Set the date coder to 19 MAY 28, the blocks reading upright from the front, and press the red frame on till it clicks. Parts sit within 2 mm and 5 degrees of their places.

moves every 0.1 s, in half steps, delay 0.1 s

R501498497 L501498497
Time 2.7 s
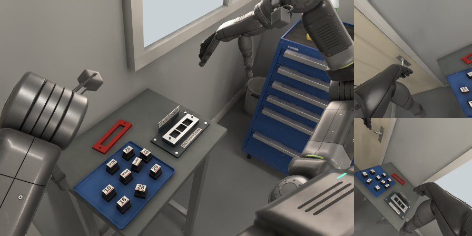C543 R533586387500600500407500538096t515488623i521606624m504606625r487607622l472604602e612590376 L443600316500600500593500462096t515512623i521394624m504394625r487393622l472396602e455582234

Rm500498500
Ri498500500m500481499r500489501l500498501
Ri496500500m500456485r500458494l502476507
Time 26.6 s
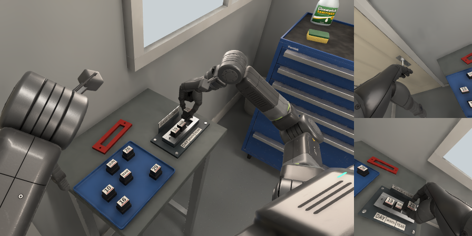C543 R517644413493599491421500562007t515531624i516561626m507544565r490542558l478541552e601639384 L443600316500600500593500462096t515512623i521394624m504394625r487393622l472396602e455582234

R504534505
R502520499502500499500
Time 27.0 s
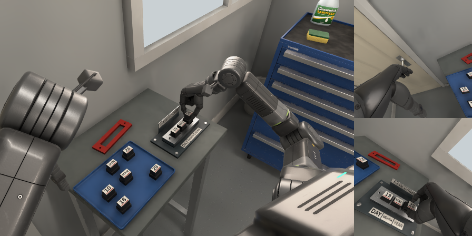C543 R518651415494599491419500559007t515531624i516561626m507544565r490542558l478541552e602644382 L443600316500600500593500462096t515512623i521394624m504394625r487393622l472396602e455582234

hold
hold
R502500499502502499500
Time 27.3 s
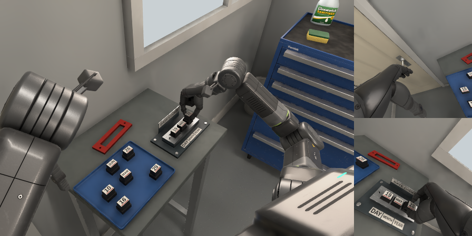C543 R518651415494599491419500559007t515531624i516561626m507544565r490542558l478541552e602645382 L443600316500600500593500462096t515512623i521394624m504394625r487393622l472396602e455582234

R500504500502504499500
R500506500500504500500
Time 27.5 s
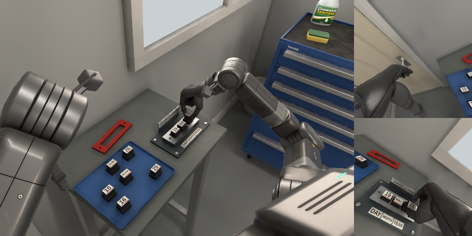C543 R518652415494600492420500560007t515531624i516561626m507544565r490542558l478541552e602645382 L443600316500600500593500462096t515512623i521394624m504394625r487393622l472396602e455582234

R502504499
R502502499502500499500
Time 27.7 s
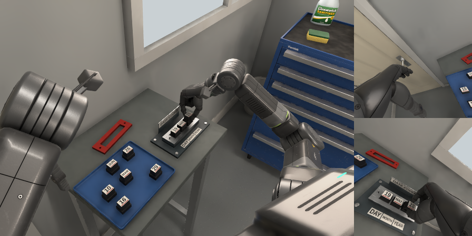C543 R518652416494599492420500561007t515531624i516561626m507544565r490542558l478541552e602645382 L443600316500600500593500462096t515512623i521394624m504394625r487393622l472396602e455582234

R501500497506500498500
R499500494509500496500
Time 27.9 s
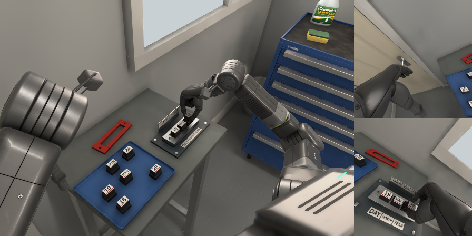C543 R518653416495600493420500561007t515531624i516561626m507544565r490542558l478541552e602645381 L443600316500600500593500462096t515512623i521394624m504394625r487393622l472396602e455582234

R499504492512500493500
R497508493510500493500
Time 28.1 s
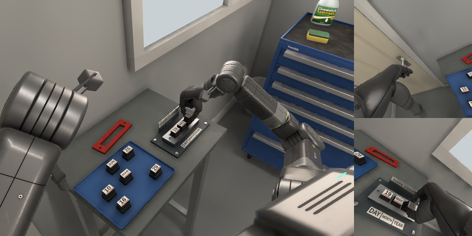C543 R518654415497600498420499561007t515531624i516561626m507544565r490542558l478541552e603645381 L443600316500600500593500462096t515512623i521394624m504394625r487393622l472396602e455582234

R498508494507500495500
R501506497
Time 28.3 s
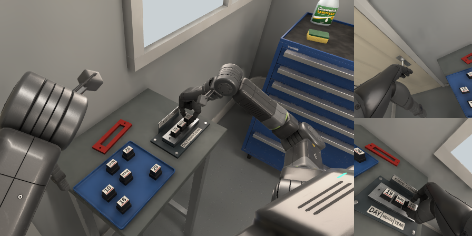C543 R517655415499600500420499561007t515531624i516561626m507544565r490542558l478541552e603645381 L443600316500600500593500462096t515512623i521394624m504394625r487393622l472396602e455582234

R501504497
hold
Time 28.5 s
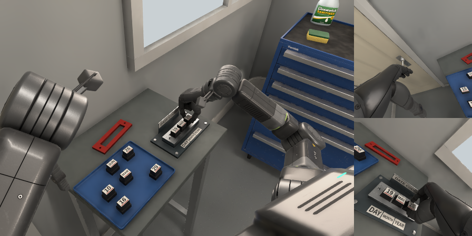C543 R517656415500600500420499561007t515531624i516561626m507544565r490542558l478541552e603645381 L443600316500600500593500462096t515512623i521394624m504394625r487393622l472396602e455582234

hold
Rt502508498r500501499
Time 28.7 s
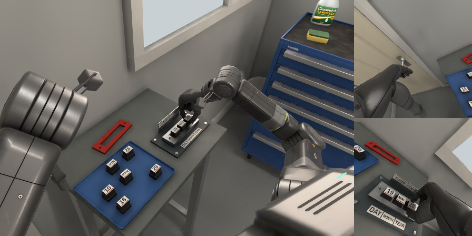C543 R517656415500600500420499561007t515531624i516561626m507544565r490542558l478541552e603645381 L443600316500600500593500462096t515512623i521394624m504394625r487393622l472396602e455582234

hold
R501498497t502506498i501494498
